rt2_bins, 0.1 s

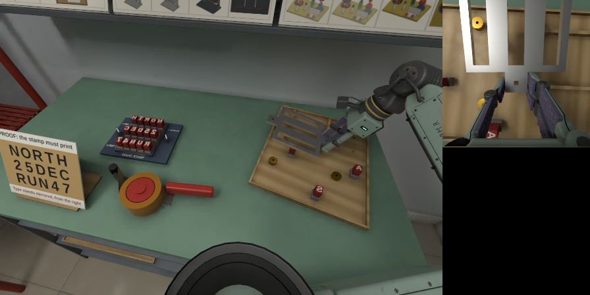R 710 -218 872, 7 35 -93, 98 -18 1, 35. Base. Head 12 49. Camera 231 16 1335, 64 14 -76, 21 -98 0

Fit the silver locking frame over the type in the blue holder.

0 126 147 133 122 129 130 198 128 128 128 128 128
